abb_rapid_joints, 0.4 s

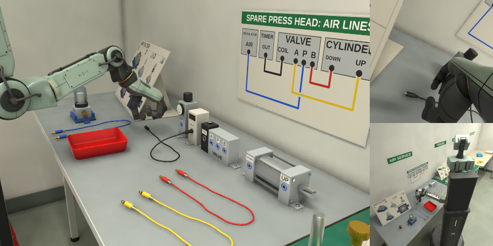R joints -68 -2 107 -18 -73 40, 300 433 50, -6 8 -100, 87 50 -2, 9, tips 22 36 128, 24 77 131, 8 52 89, -13 48 80. Torso joints 721. Base. Camera 741 -623 455, -26 90 -34, 96 28 0
MoveAbsJ [-67.9,-1.8,106.7,-18.4,-73.4,40.4], vmax, fine, tool0;
g_MoveTo 9.1;
Set_thumb [22.2,36.3,128.4];
Set_index [23.8,77.0,130.7];
Set_middle [8.1,52.2,89.2];
Set_ring [-13.4,48.4,79.5];
Set_torso [720.8];
Set_base [0.0,0.0,0.0];

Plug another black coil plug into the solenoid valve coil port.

MoveAbsJ [-67.2,-2.6,105.8,-14.1,-68.4,33.9], vmax, fine, tool0;
g_MoveTo 9.6;
Set_index [23.8,76.9,130.7];
Set_middle [8.1,52.4,89.0];
Set_ring [-13.5,48.7,79.7];
Set_base [0.2,0.0,0.0];
